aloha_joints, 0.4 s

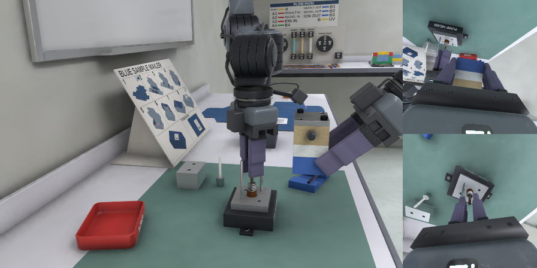R joints 12 -5 -21 77 25 -90 46, 478 -109 97, 0 -1 -100, 76 65 -1, 18. L joints 43 13 -42 46 -64 -4 5, 564 21 160, 6 -74 -67, 100 9 0, 60. Torso joints 621. Camera 1101 21 340, -90 -33 -27, -34 94 -4
[0.747, 0.235, -0.739, 0.804, -1.123, -0.065, 0.080, 0.63, 0.208, -0.081, -0.369, 1.336, 0.430, -1.563, 0.808, 0.19, 0.621]

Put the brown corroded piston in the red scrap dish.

[0.748, 0.237, -0.737, 0.804, -1.124, -0.059, 0.079, 0.53, 0.210, -0.081, -0.369, 1.335, 0.429, -1.564, 0.808, 0.00, 0.622]
